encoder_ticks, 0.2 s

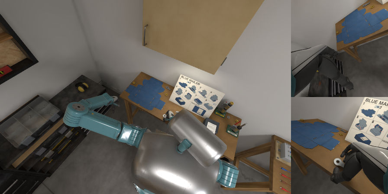R joints 29 3 -60 90 -2 -62 77, 439 109 37, 2 46 -89, 100 -3 0, 27, tips 17 18 107, 16 76 108, 7 44 75. L joints 32 121 -64 122 78 -26 38, 285 526 192, -17 -4 -98, -95 -26 17, 96, tips 15 12 123, 21 -106 124, 4 -106 125. Torso joints 374. Base. Camera -151 118 1149, 54 18 -82, 37 -93 4
2378,2078,1366,3067,2021,1346,2919,27,17,18,107,16,76,108,7,44,75,2414,3427,1322,3441,2941,1755,2476,96,15,12,123,21,-106,124,4,-106,125,374,0,0,2048

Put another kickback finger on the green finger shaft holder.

2393,2064,1371,2989,2033,1406,2909,27,17,18,107,16,75,108,7,44,75,2414,3427,1322,3441,2941,1755,2476,96,15,12,123,21,-106,124,4,-106,125,374,0,0,2048
